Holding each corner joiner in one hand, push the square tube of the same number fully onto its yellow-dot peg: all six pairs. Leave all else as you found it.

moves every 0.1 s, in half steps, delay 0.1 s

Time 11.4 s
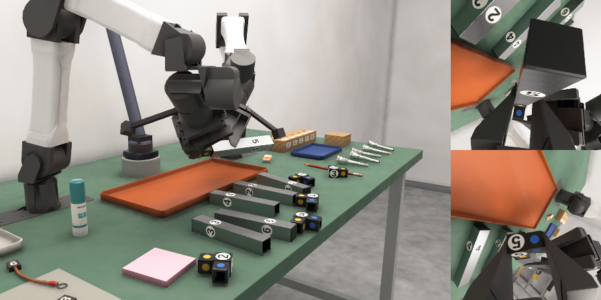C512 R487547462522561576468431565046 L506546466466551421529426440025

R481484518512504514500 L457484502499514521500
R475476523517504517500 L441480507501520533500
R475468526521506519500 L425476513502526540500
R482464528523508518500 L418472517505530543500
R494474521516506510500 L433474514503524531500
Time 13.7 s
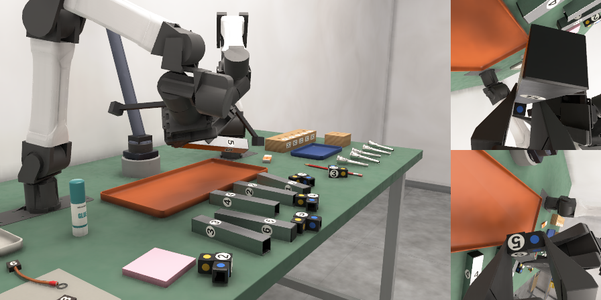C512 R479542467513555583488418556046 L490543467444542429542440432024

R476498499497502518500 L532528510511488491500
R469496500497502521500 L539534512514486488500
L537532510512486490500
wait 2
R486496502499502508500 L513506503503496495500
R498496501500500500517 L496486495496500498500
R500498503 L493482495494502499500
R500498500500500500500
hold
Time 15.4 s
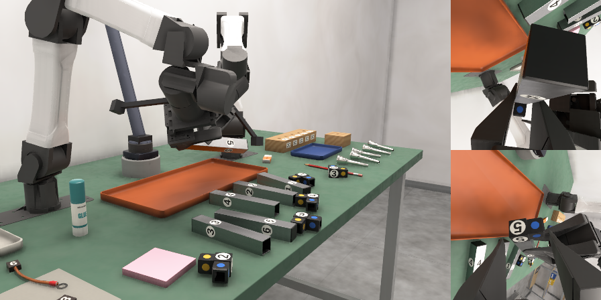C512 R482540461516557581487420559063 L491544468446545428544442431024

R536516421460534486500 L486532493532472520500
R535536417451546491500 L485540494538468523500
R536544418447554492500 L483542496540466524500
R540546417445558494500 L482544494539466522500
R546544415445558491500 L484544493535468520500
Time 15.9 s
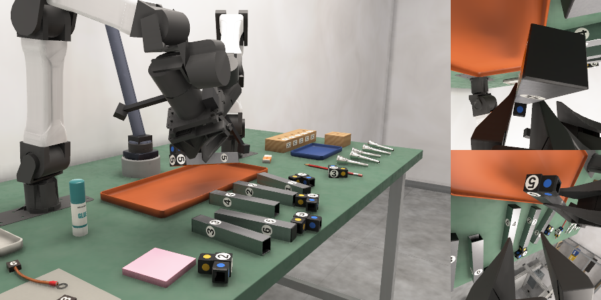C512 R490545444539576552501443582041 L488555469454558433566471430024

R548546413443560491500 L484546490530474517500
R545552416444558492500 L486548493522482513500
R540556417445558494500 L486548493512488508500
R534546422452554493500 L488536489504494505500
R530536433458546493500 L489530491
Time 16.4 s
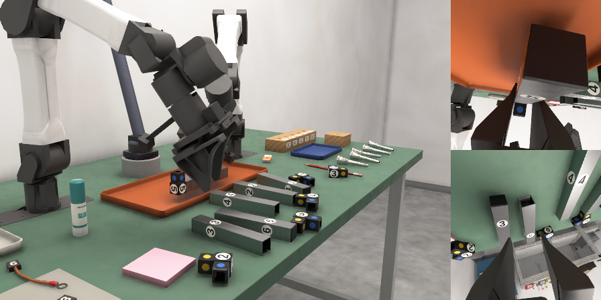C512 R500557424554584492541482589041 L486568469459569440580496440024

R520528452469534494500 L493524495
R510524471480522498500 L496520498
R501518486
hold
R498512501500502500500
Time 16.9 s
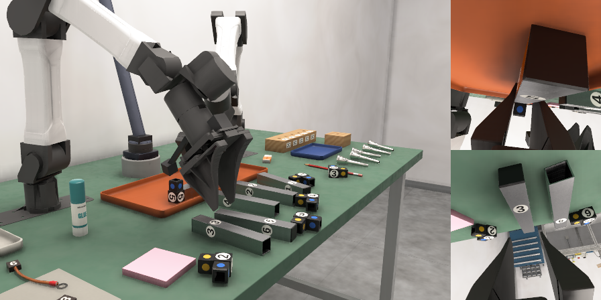C512 R505561412552575459562500579041 L485571468459568439581496441024

hold
hold
R500506500 L498510501500500500515
R500504500 L497504500
L496490498
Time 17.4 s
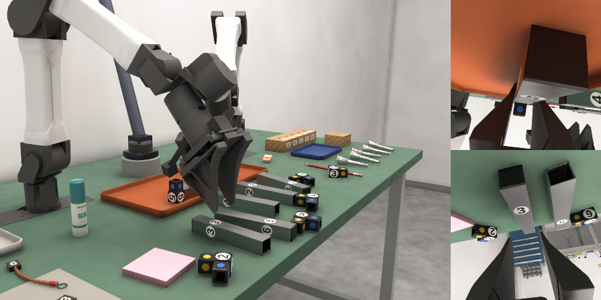C512 R505562412552575459562500578041 L485571468459568439581496441037

R501504502 L499470496498500501500
L502446493497498500500
L508426491496492501500
L527430504496480501500
L548446523500468500524
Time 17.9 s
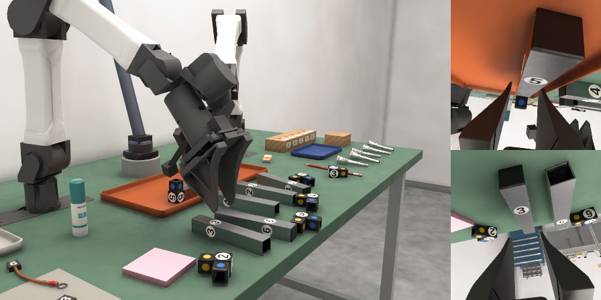C512 R505562413552575459562500578041 L486566468460569440582497442039

L580466540501448502500
L606486555504432502500
L622504568505420503500
L626508570505414503500
L628508573504412505500
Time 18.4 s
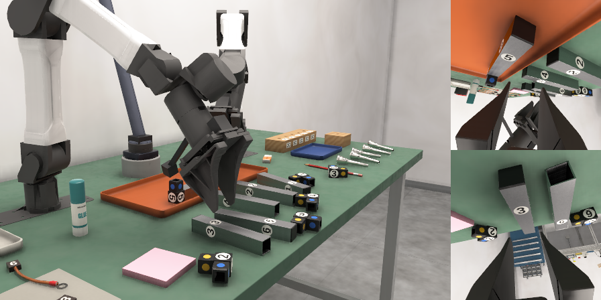C512 R505562413552575459562500578041 L504558476487569429598498480054

L628506573501412504500
L627506574501412504500
L625506572503414503500
L627500568503414503500
L629498567503412503500
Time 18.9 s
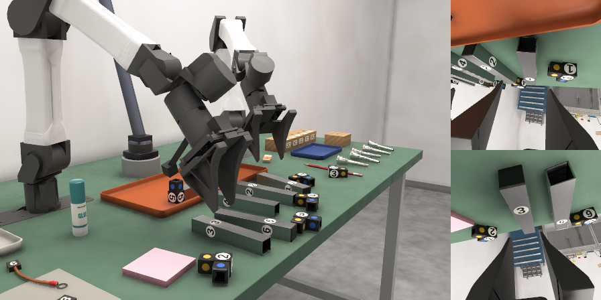C512 R505562413552575459562500578041 L537559493538570440584500554063

L628494566500412503500
L626494564500412503500
L615496563500420500500
L600498560501430502500
L572500546501448502500
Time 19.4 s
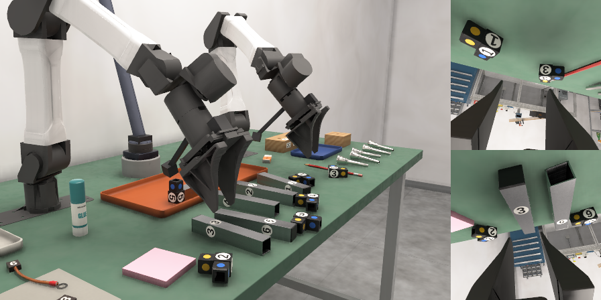C512 R505562413552575459562500578041 L562559507564572473537501593063

L550500531501464502500
L528498515500480500500
hold
hold
hold
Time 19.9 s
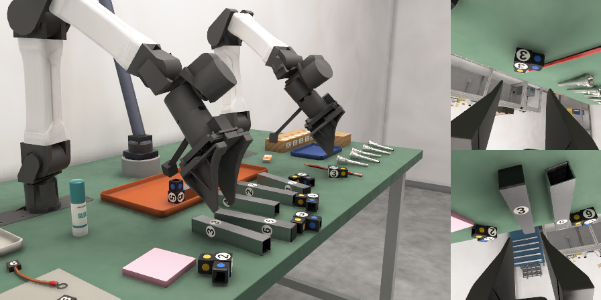C512 R505562413552575459562500578041 L572559513568572490513501599063

R496518493498502501500 L505512506504498499500
R494534487498502504500 L506528510
R500550484498502504500 L509546511504498499500
R504556483497504503500 L508560509
R506558485498502501500 L507566505504500502500
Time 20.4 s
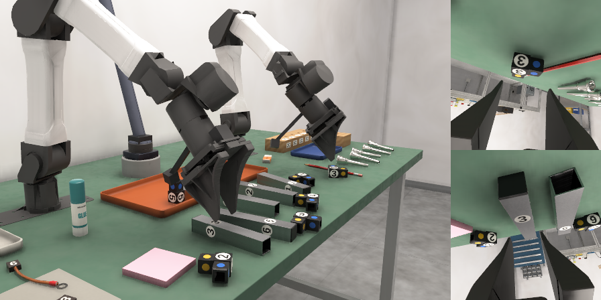C512 R506568411551575458563500578041 L574565513569572491513500599063

R504554489 L505562503503502503500
R502544493501500502500 L503546503
R500532497 L503530503
R497522497 L501518504
hold
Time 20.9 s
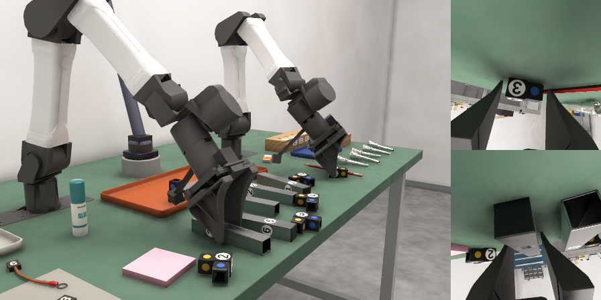C512 R507575410551575458563500578041 L575573513569572491513500599063

hold
R496512498501498502460 L497510505503502503460
L498510504503502503460
R496514501 L498512504501500502460
L498510504501500502490
L498510504501500502490
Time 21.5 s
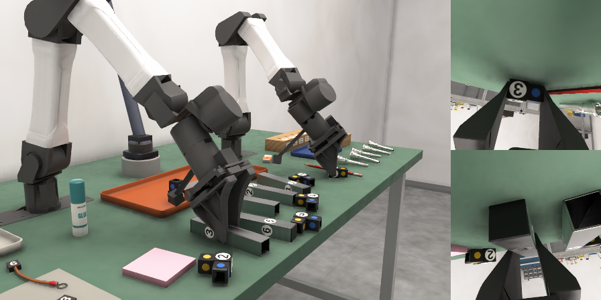C512 R507575409552575458563500578024 L575573513569572490514500599046

L497510505503500503490
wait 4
R507486499499500496500 L500490500500498500500
R517458496498500491500 L502470493497498497500
R519434495498498491500 L501448494
R517416499497494490500 L497428490496500495500
R507414512494484490500 L479422481493512501500
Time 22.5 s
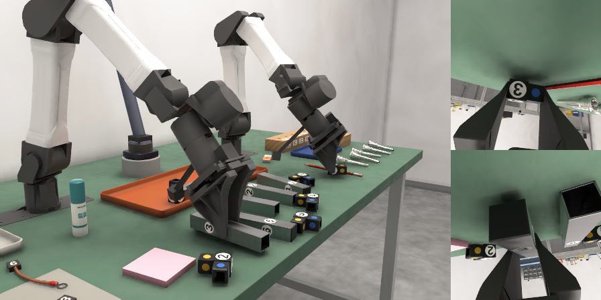C512 R508569410552575459562500579024 L574568513568573491513500599046

R493428526489470491500 L461426472491526508500
R488442536481452487500 L437440462490542519500
R483456543476438484500 L421454449489552527500
R478470542472430482500 L404466442488562536500
R475474539469426482500 L398474440488568539500
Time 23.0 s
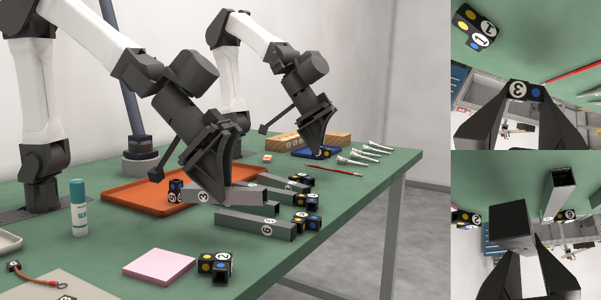C512 R505558416569566470535506594024 L561558506551581470539509592046

R476474543466424481500 L395472437486570540500
R476472543465424480500 L395472434484572540500
R477474548466422478500 L397472435484570540500
R474478550468422480500 L393472438486572540500
R473478551468420480500 L391470438486572540500
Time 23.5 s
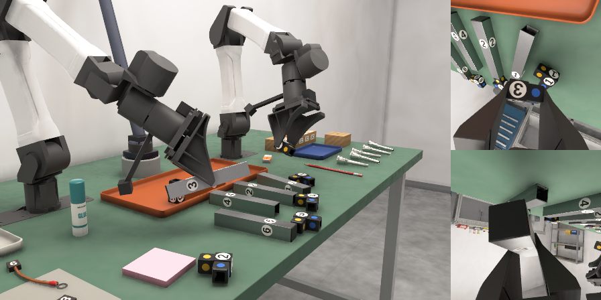C512 R498554428585552509471532590024 L534553491493584446576540552046

R473476551468422480500 L392468436485572541500
R480468551466424478500 L392468439486572543500
R488460551468428477500 L394468442486570543500
R495458556475438479500 L401470450488564539500
R502458556482452481500 L411474459490556535500
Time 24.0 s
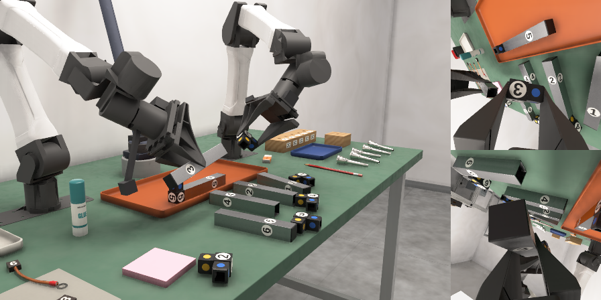C512 R494550439577548543436554554024 L512547478444569454575566507046

R505472543488470486500 L434480471491540526500
R504486533 L455486480493526519500
R505490519498494494500 L474492491496514511500
hold
R501494504 L493496495
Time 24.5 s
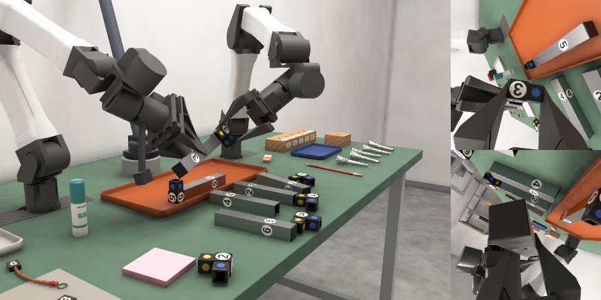C512 R494548446571547552431560540024 L501544474425557467564576487046

hold
R501496504 L495496497500502503500
R498496520504494499500 L491496505507500505500
R497492534511490501500 L490494513514498507500
R498490535513490500500 L490494513514498507500
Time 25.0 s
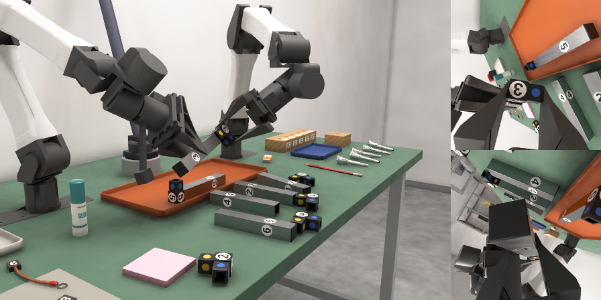C512 R494547448570546554430560540024 L501543474424557468563577489046

R502488527 L492494509509498505500
R506490516503498497500 L493496501
R508490509499500496500 L496498495
R511490507 L496498495500500503500
R511490509 L496498493498500501500
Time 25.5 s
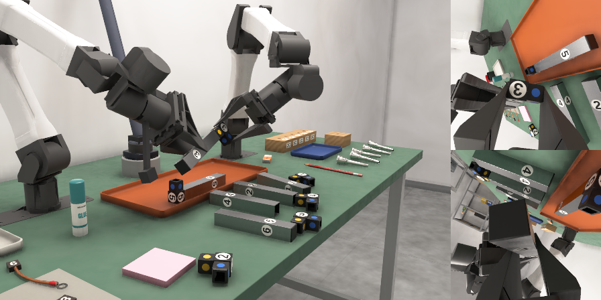C512 R494547452568545558428557540024 L500543476424557470562579494046

R510488515501498494500 L495498491497500503500
R509484521502496493500 L497498487496500501500
R510478528502492490500 L496498483491500502500
R510474534503488487500 L495498478488502502500
R507474530 L496498477
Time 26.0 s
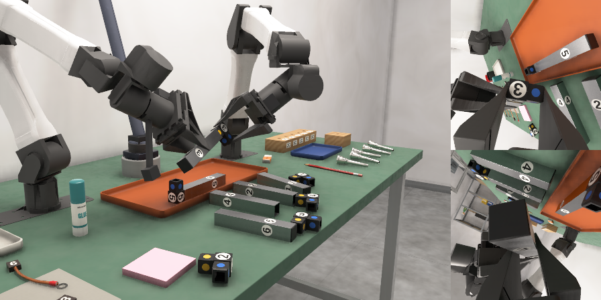C512 R495546454568545558428557541024 L500543476424557470562578493046

hold
hold
L495496475488500502500
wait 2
R508446556512472480500 L498494457476502499500
R506422586520456471500 L500494438466504497500
R500404615527442464500 L502490418455506496500
R492390637531430459500 L505488402445506494500
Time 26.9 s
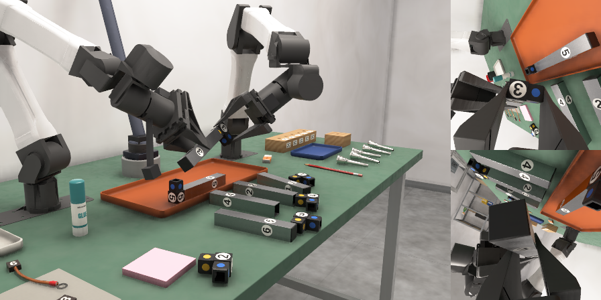C512 R495545456568544559429557540024 L500543475424557469562578491046

R487364659533418452500 L505484387437506493500
R481342677532410445500 L505480371427508491500
R476346681 L505480368424510490500
R474354675
R478346680534408443500
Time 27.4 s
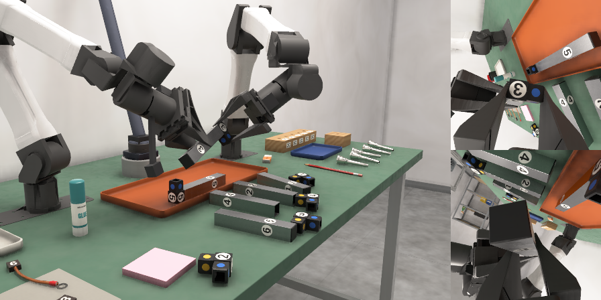C512 R496544458568542560428557541025 L500543474424557469562578490046

R483348673534408443500 L503478375431506492500
R493390620524434457500 L503486407451504494500
R502440561512466474500 L504494445473500496500
R502480512502492490500 L502498483494498499500
R501512473494510502500 L499500514513496503500
R500518466493514504500 L499500521517496502500
R500516469
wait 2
R499506490497504503500 L495498507507498502500
R498500504500500500517 L495496497498500504500
R497498505500500500500 L496494495497500503500
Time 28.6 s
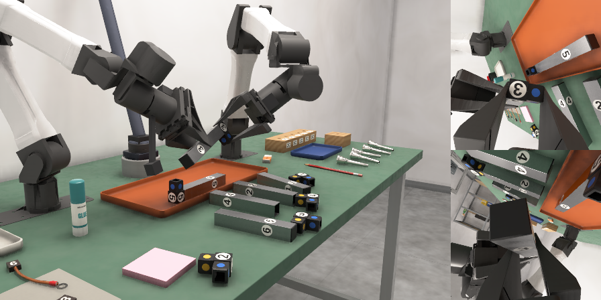C512 R495545458568546557428555542024 L500543476423557471561579492046

R498498504499500498500 L496494498
hold
R497498500 L497494503
R496488495499500498500 L503494513497502500500
R491476489499502496500 L510496528493504495500
R482464481500502497500 L524498550486508486500
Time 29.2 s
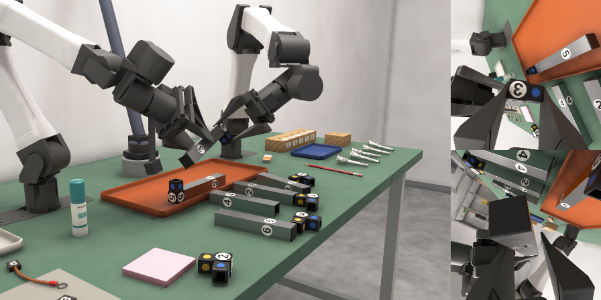C512 R495545458569545557428556542041 L500543476423557470561578491046

R477458467501508502500 L538498570476512478500
R484470440502522512500 L542500585467516473500
R497490412505536522522 L540510594463522465500
R510512385508550532500 L530526592460526461500
R520530368512560539500 L522540583456528456500
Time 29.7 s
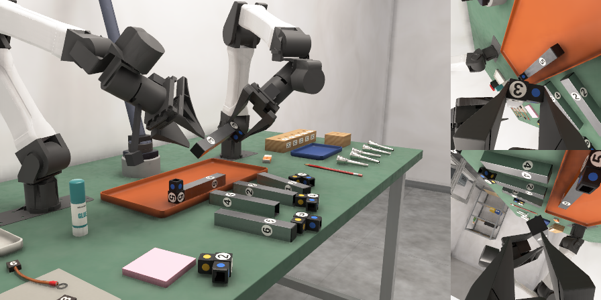C512 R491541445572551547431547555062 L509545494433566467574559467046

R526538359516566544500 L511552569453528456500
R527540355517570546500 L501558554453530456500
R527540355516570544500 L491564533457530458500
R527544358514570545500 L488568517460526461500
R526548356516570547500 L481568505466520469500
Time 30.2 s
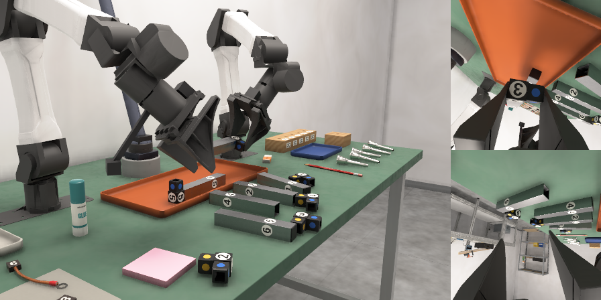C512 R497549416569570519454521586063 L511557507447573457577520439046

R523550359516570547500 L479562499475514479500
R517548371516564544500 L483554496485508489500
R514544392514556538500 L488544495
R507538421510542528500 L491530495
R500530450507528520500 L492520496
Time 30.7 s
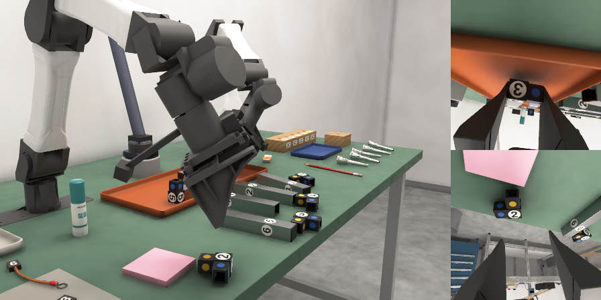C512 R503558386547588498499503600063 L507571508455574450572497430046

R497518474505516512500 L493512498
R497510487
hold
R498506494
L495508504501502502515
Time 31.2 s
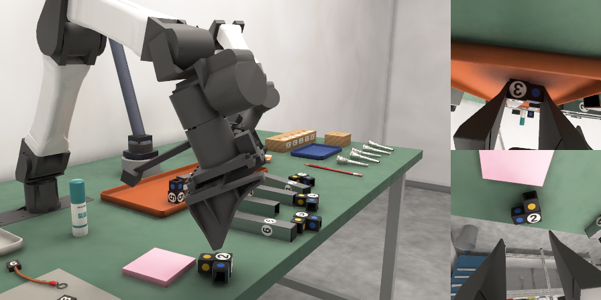C512 R504561380539592495511500599063 L507573507455573449572496430046

R499504496 L497508503
R499502496501502502500 L497504500
R499504496 L497490497500500500500
L502474493499500498500
L502454490499498498500
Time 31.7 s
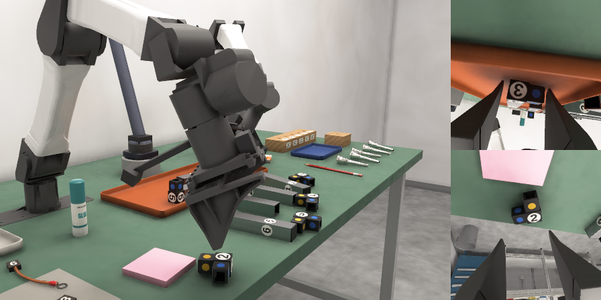C512 R504561380540592495511500599063 L507572507455574450572497430061

L506438485497496497500
L509432480499486498500
L514440473500472500480
L521458456502454499500
L530474439500438500500
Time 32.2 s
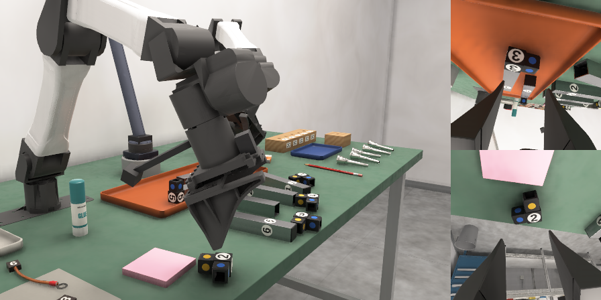C512 R504561380540592495511500599063 L509561504461574446580497439048

L534482422498426501500
L536484415498418504500
L532486413498414504500
L532488416498414504500
L531494422498414504500
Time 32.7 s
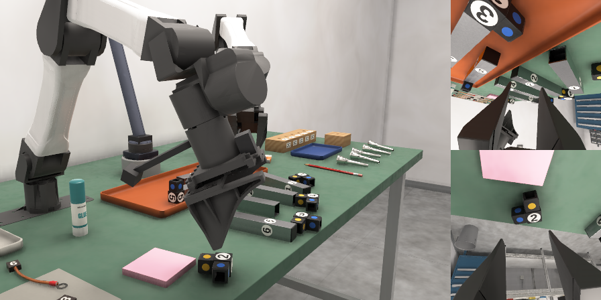C512 R504561380540592495511500599063 L517559486503576435600500505041

L532498426501416504500
L531498425501416504500
L530498423501418502500
L528498430500424500500
L524500441500434500500
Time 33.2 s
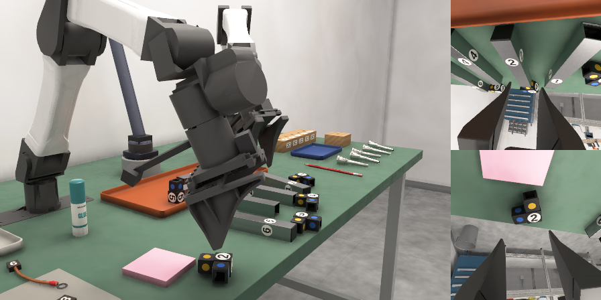C512 R504561380540592495511500599063 L525559469541577451575502566041

L518502456500452500500
L513504471502470499500
L506504485502484499500
hold
hold
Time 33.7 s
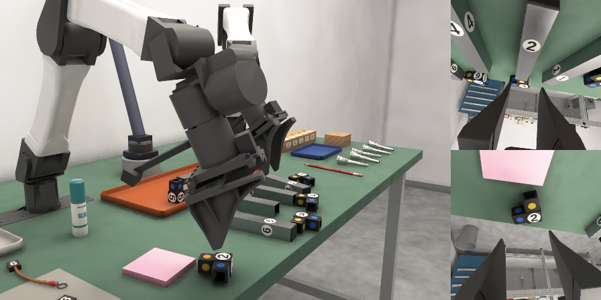C512 R504561380540592495511500599063 L528559464551577462557502582041

R501524504501500504500 L502518499503500500500
R503542510502500506500 L506538501506500501500
R505560509 L506554498
R509568511502502506500 L507564496
R512570511 L512566498
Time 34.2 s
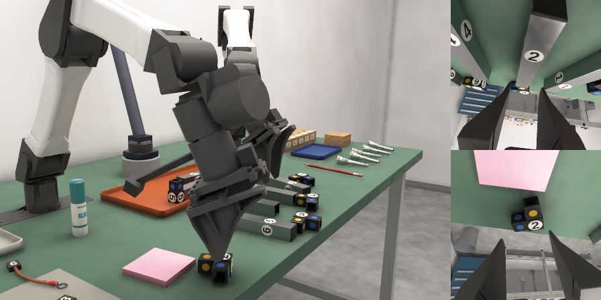C512 R505567381538592495511500599063 L529565463551577463557501582041

R511566509 L513562500503502500500
R504552507 L510548502
R501538504 L505534503
hold
L502516506504500502500
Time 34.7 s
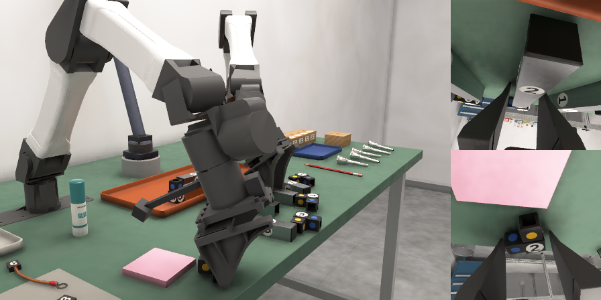C512 R507575382538593496511500599063 L530573462551577462558501582041

R498520504500500503460 L502516506504500502460
R498522504500500503460
R498522507503500503460
R498522507503500503490
R497520505503500503490
R497520505503500503490
R498522507
hold
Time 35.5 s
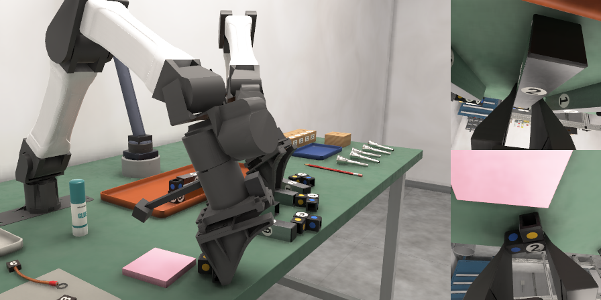C512 R507575381538592495511501599046 L530573461551577462558502582024

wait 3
R504492499500500500500 L500488500500500500500
R510466494499500496500 L495462491495498497500
R514442498499500493500 L491440492493498498500
R516428507502500493500 L485418492490498501500
R511418525509506492500 L464402485484500508500
R511416551518512490500 L441398479476500518500
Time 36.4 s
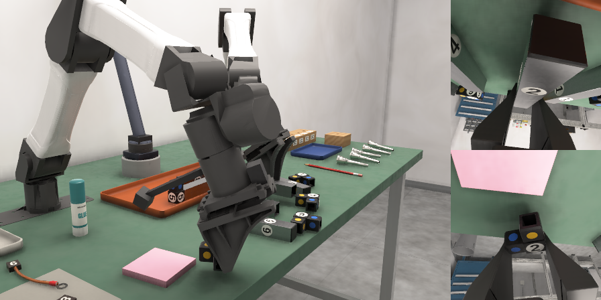C512 R507568383538593498512497599046 L527564462550578462557503582024

R506432589534520490500 L413408474469500528500
R502454618546528493500 L392422473465498539500
R503466635558536491500 L373436473463498546500
R504474642563540492500 L365444472461498550500
R507472640566540492500 L369448471459498550500
